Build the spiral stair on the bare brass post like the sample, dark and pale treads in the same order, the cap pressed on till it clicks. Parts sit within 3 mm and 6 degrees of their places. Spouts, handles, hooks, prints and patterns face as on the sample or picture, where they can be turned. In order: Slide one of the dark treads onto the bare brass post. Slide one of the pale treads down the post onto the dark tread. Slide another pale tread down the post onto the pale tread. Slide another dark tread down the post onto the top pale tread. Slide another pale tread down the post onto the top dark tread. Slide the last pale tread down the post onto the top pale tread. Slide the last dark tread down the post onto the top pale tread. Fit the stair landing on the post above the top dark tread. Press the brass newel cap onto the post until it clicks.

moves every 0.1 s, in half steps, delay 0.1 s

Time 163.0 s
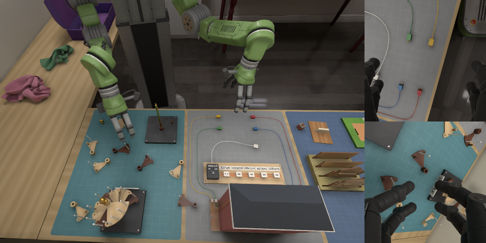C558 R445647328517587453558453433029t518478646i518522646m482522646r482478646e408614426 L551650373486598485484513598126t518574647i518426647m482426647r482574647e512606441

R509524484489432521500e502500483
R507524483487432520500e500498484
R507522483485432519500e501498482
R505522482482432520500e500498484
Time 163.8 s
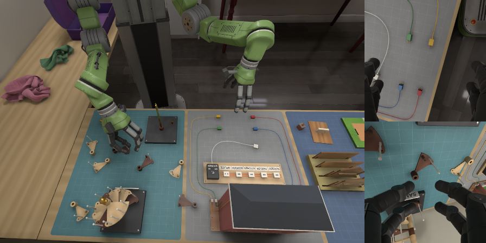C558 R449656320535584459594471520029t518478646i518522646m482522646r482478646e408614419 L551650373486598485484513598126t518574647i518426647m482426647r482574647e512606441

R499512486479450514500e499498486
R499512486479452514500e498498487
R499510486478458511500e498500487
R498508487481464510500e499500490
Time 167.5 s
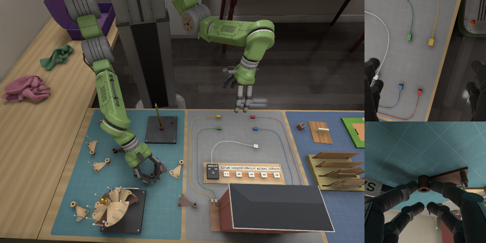C558 R467678299540579454576500565016t518483647i518515646m482508647r482492647e417610400 L551650373486598485484513598126t518574647i518426647m482426647r482574647e512606441

Rt500503499i500496499m500497498r500503498
Rt500507498i500491497m500492496r500508496
Rt500510497i500486495m500488494r500512494
Rt500510496m500488494r500512494
Ri500487495
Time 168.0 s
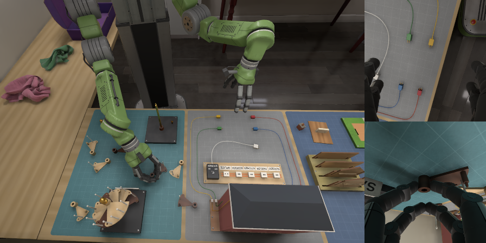C558 R467678299540579454576500565012t518485646i518513646m482506646r482494646e417610400 L551650373486598485484513598126t518574647i518426647m482426647r482574647e512606441

hold
hold
R501482503
R502462508
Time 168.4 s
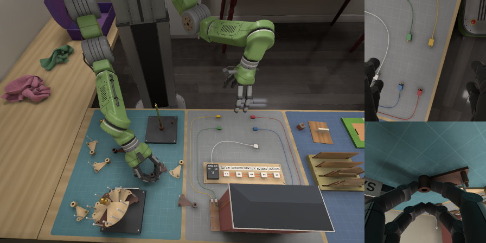C558 R467677299540579454576500565012t518485646i518513646m482506646r482494646e417610400 L551650373486598485484513598126t518574647i518426647m482426647r482574647e512606441

R509436521
R515420540
R521412554
R524418565501498498500
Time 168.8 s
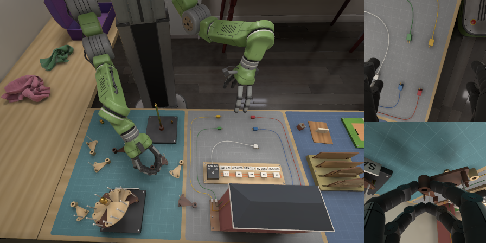C558 R470662306540579453576500565012t518485646i518513646m482506646r482494646e416611407 L551650373486598485484513598126t518574647i518426647m482426647r482574647e512606441

R524420570501494498500
R521422570503494499500
R517422569503494499500
R514422571503492499500
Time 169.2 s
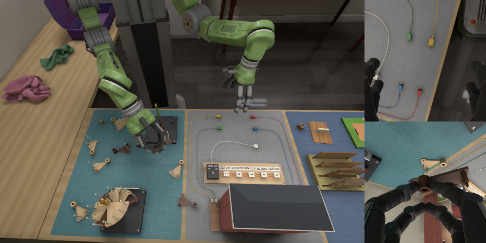C558 R475646320542579455574499568012t518485646i518513646m482506646r482494646e414610417 L551650373486598485484513598126t518574647i518426647m482426647r482574647e512606441

R510422574501492498500
R506424576501494498500
R502430581503494499500
R496438582503492499500
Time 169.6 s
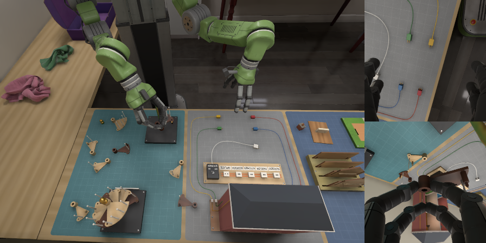C558 R476631335545579457571498571012t518485646i518513646m482506646r482494646e412608425 L551650373486598485484513598126t518574647i518426647m482426647r482574647e512606441

R490456581503492499500
R486476576
R486494559501496498500
R488504539
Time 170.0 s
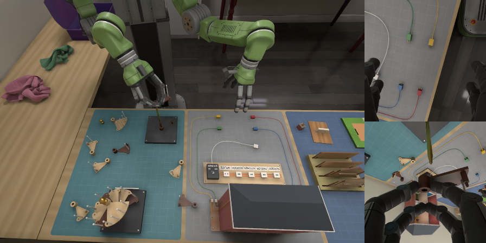C558 R474625350546579459568498573012t518485646i518513646m482506646r482494646e407608434 L551650373486598485484513598126t518574647i518426647m482426647r482574647e512606441

R494506519503498499500
hold
hold
Re497494505
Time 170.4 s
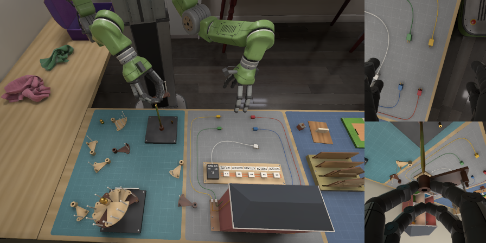C558 R474626352547579461568497574012t518485646i518513646m482506646r482494646e406608436 L551650373486598485484513598126t518574647i518426647m482426647r482574647e512606441

hold
hold
R495504504497500501500
R495512504
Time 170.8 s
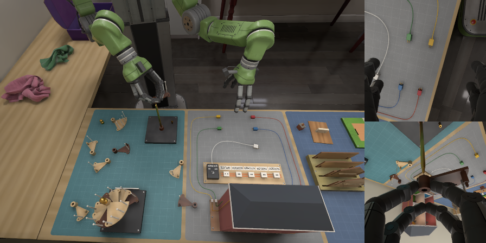C558 R473626353547579460568497574012t518485646i518513646m482506646r482494646e405608436 L551650373486598485484513598126t518574647i518426647m482426647r482574647e512606441

R498518504497500501500
R499520502
R499524502
R499534502
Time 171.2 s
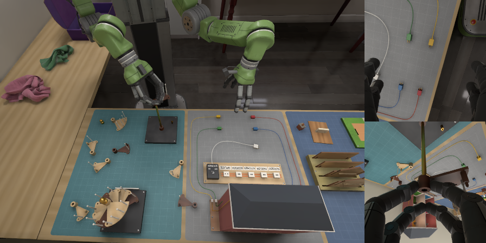C558 R473630353546579459568498574012t518485646i518513646m482506646r482494646e404609438 L551650373486598485484513598126t518574647i518426647m482426647r482574647e512606441

R498558504
R499580502
R499594502
R497596501
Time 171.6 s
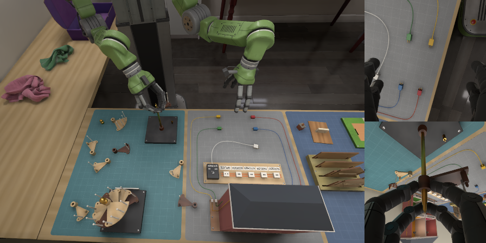C558 R474645353546579459567498574012t518485646i518513646m482506646r482494646e403613441 L551650373486598485484513598126t518574647i518426647m482426647r482574647e512606441

R497594501
R498592504
R498578504
R499558502
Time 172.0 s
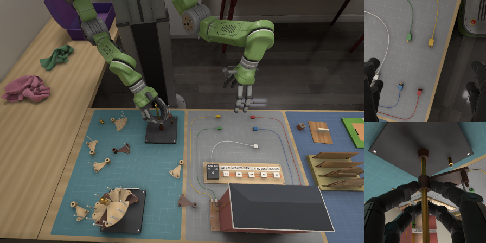C558 R473664353546579459567498574012t518485646i518513646m482506646r482494646e401617442 L551650373486598485484513598126t518574647i518426647m482426647r482574647e512606441

R499536502
R499520502
R497510501
R497508501
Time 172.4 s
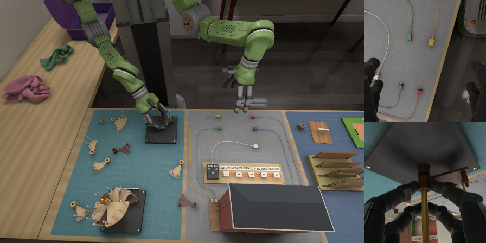C558 R473670353547579459568498574012t518485646i518513646m482506646r482494646e401618442 L551650373486598485484513598126t518574647i518426647m482426647r482574647e512606441

hold
Rt500508497i500486494
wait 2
R499500502t500504499i500493498m500494498r500506498
R499502502t500501500i500500501m500499500r500501500
Rt500499500i500501500m500501500r500499500
Rt500499500i500502500m500502500r500498500
Rt500498499i500503499m500502499r500498499
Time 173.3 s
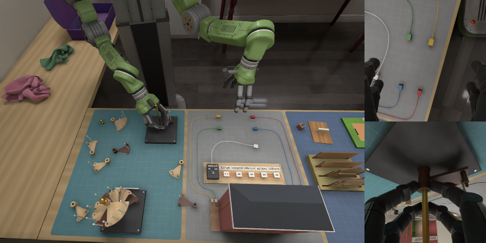C558 R473670353547578459568498574015t518483647i518514646m482507646r482493646e401618442 L551650373486598485484513598126t518574647i518426647m482426647r482574647e512606441

R498500504t500497499i500503500m500503499r500497499
R493496508t500492500i500509501m500512500r500488500
R488490514t500494501i500510501m500513501r500487501
R477482522t500498501i500509501
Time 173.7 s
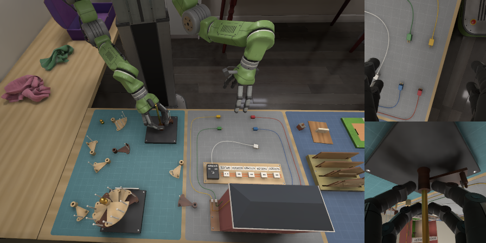C558 R472670354546579459568498574028t518477646i518521646m482516646r482484646e401618444 L551650373486598485484513598126t518574647i518426647m482426647r482574647e512606441

R462476527i500502500
R439470528i500499500
R419466520i500498500m500501500r500499500
R407472491i500498500r500499500
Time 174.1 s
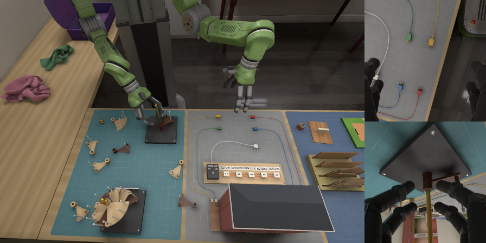C558 R461664359547579459568498574029t518478647i518523646m482521646r482479646e396615453 L551650373486598485484513598126t518574647i518426647m482426647r482574647e512606441

R406480460500504500500
R413488434500512500500
R422494421499518502500
R427496413499524502500
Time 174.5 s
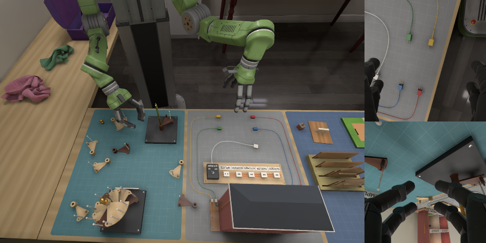C558 R443661347544578456572498569028t518478647i518522646m482522646r482478646e400615450 L551650373486598485484513598126t518574647i518426647m482426647r482574647e512606441

R430496412499528502500
R432494411499530502500
R435494410499530502500
R436492408499530502500
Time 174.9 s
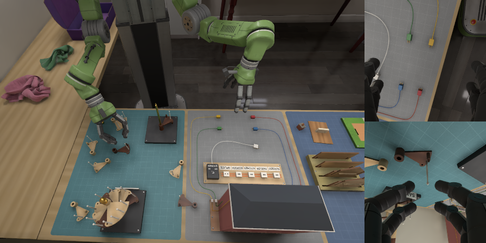C558 R429660329534578449584498554028t518478647i518522646m482522646r482478646e402616438 L551650373486598485484513598126t518574647i518426647m482426647r482574647e512606441

R436492408499532502500
R438490409499532502500
R438490409499530502500
R436488408499530502500
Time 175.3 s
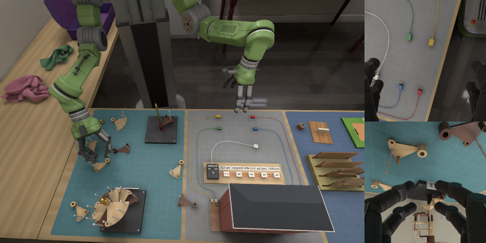C558 R416659310523579443594499535028t518478647i518522646m482522646r482478646e402615423 L551650373486598485484513598126t518574647i518426647m482426647r482574647e512606441

R435490410499530502500
R434490412499530502500
R435494415499530502500
R443504421499526502500
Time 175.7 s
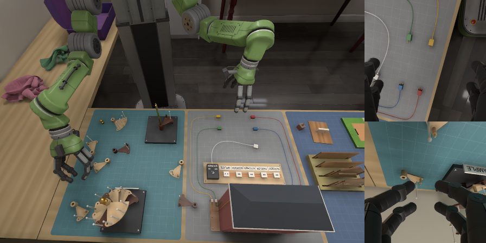C558 R402658291510579439599499515028t518478647i518522646m482522646r482478646e400610406 L550650373486598485484513598126t518574647i518426647m482426647r482574647e512606441

R455516432499522502500
R472524451499514502500
R487524470499508502500
R498516487500504500500
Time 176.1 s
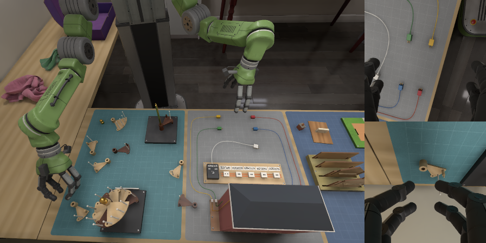C558 R395662280503579439600500505028t518478647i518522646m482522646r482478646e399606396 L550650373486598485484513598126t518574647i518426647m482426647r482574647e512606441

hold
hold
hold
hold
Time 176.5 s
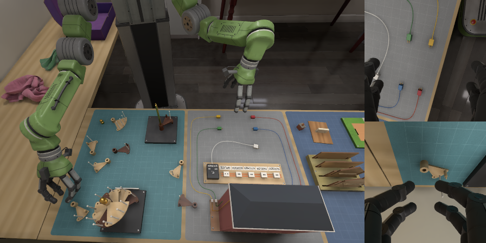C558 R395663280503579439600500504028t518478647i518522646m482522646r482478646e399606395 L550650373486598485484513598126t518574647i518426647m482426647r482574647e512606441

hold
hold
hold
R502498501
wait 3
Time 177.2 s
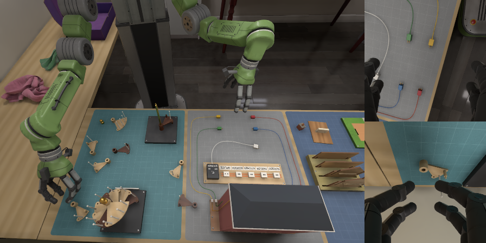C558 R395663279503579439600500504028t518478647i518522646m482522646r482478646e399606395 L550650373486598485484513598126t518574647i518426647m482426647r482574647e512606441

R497536485
R497570469
R498574467497502501500
R498552474
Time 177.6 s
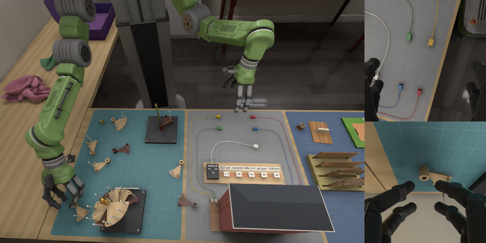C558 R395674274502579439600500504028t518478647i518522646m482522646r482478646e399604387 L550650373486598485484513598126t518574647i518426647m482426647r482574647e512606441

R499528488
R498506499500500500500
hold
hold
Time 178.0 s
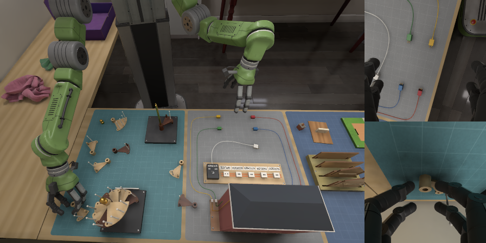C558 R395677273502579438600500503028t518478647i518522646m482522646r482478646e398602384 L550650373486598485484513598126t518574647i518426647m482426647r482574647e512606441

hold
hold
Rt500506500i500495500m500495500r500505500
hold
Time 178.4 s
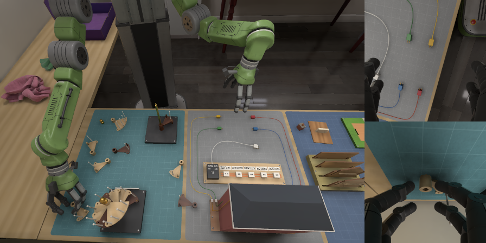C558 R395678273502579438600500503026t518479647i518521647m482521646r482479646e398602384 L550650373486598485484513598126t518574647i518426647m482426647r482574647e512606441

R501498503t500506500i500495500
Rt500506500i500495500m500495500r500505500
Rt500506500i500495500m500495500r500505500
Rt500503500i500498500r500505500
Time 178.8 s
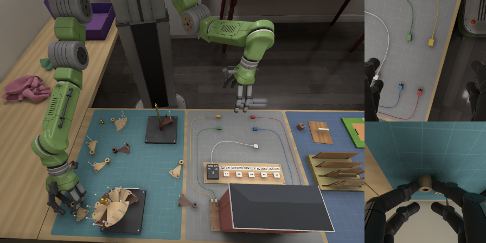C558 R395678273502579438600500503014t518486647i518516647m482515647r482485647e398602384 L550650373486598485484513598126t518574647i518426647m482426647r482574647e512606441

Rt500500499i500500499m500495500r500505500
Ri500500499m500495500r500505500
Rm500495500r500505500
Rm500495500r500505500
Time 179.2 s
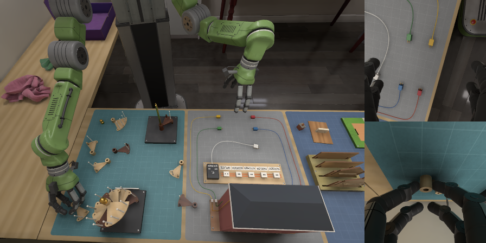C558 R395678273502579438600500503016t518486647i518517647m482509647r482490647e398602384 L550650373486598485484513598126t518574647i518426647m482426647r482574647e512606441

Rm500495500r500505500
Rt500502499i500497499m500498499r500502499
Rt500506498i500492497m500494496r500507496
Rt500509497i500487496m500489494r500511494
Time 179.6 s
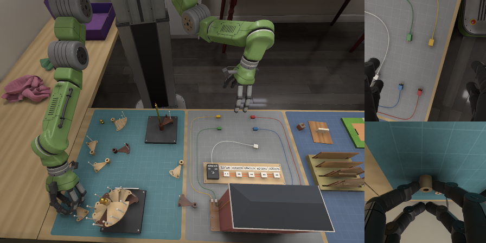C558 R395678273502579438600500503014t518486646i518516646m482507646r482493646e398602384 L550650373486598485484513598126t518574647i518426647m482426647r482574647e512606441

Ri500487495m500488494r500511494
Rt500508497r500511495
Rt500509497
hold
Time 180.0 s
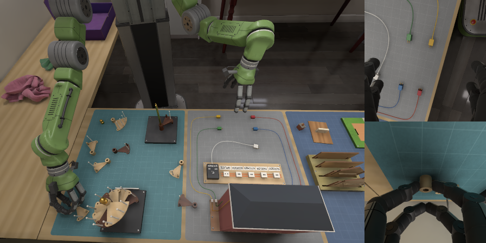C558 R395678273502579438600500503012t518487646i518515646m482506645r482494645e398602384 L550650373486598485484513598126t518574647i518426647m482426647r482574647e512606441

hold
hold
hold
R498496504
hold
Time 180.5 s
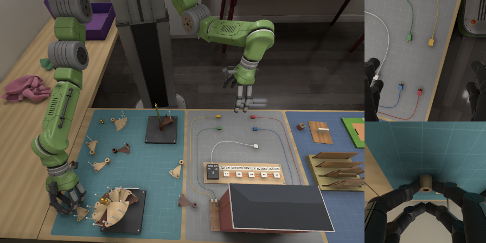C558 R395678273502579438600500503012t518487647i518515646m482506645r482494645e398602384 L550650373486598485484513598126t518574647i518426647m482426647r482574647e512606441

hold
R501498503
hold
R503494504500498500500
R507472508500492500500
R513450514500484500500
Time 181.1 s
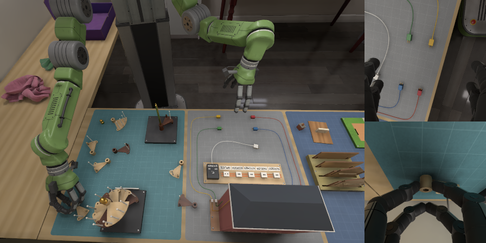C558 R395676273503579439600500505012t518487647i518515646m482506645r482494645e398603386 L550650373486598485484513598126t518574647i518426647m482426647r482574647e512606441

R524436522498472499500
R536436531498464499500
R542440536498460499500
R545444538500458500500
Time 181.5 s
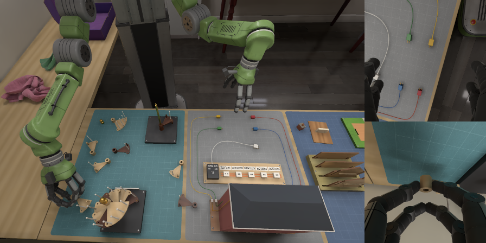C558 R402663279517578440596500527012t518487647i518515646m482506645r482494645e398605393 L550650373486598485484513598126t518574647i518426647m482426647r482574647e512606441

R546448541500458500500
R548452542500458500500
R549454545501460498500
R548454546501460498500
